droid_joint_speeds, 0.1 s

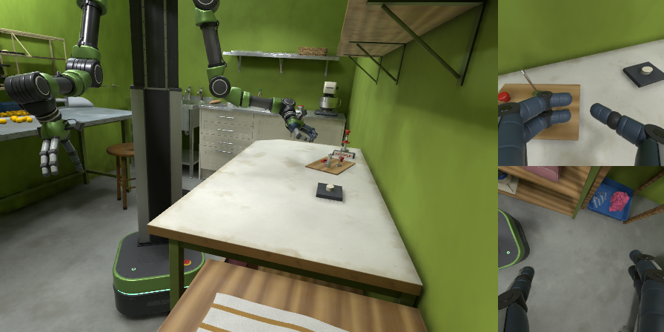R joints 10 18 72 14 -115 -1, 564 -246 945, 29 20 -94, 95 -21 24, 126, tips 0 -75 146, 12 74 147, -12 74 147. L joints 79 5 78 63 -84 14, 352 682 984, 66 53 -53, 57 -81 -9, 22, tips 0 20 129, 12 -19 131, -12 -19 131. Torso joints 816. Base. Camera 1463 39 1236, -91 28 -30, 28 96 7

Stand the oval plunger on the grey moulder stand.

[0.00, 0.00, 0.00, 0.00, 0.00, 0.00, 0.00, 0.000, 0.000, 0.000, 0.000, 0.000, 0.000, 0.000, 0.000, 0.000, 0.26, 0.38, -0.59, 0.27, 0.18, -0.14, 0.83, 0.000, 0.000, 0.000, 0.000, 0.000, 0.000, 0.000, 0.000, 0.000, 0.000, 0.000, 0.000, 0.00]
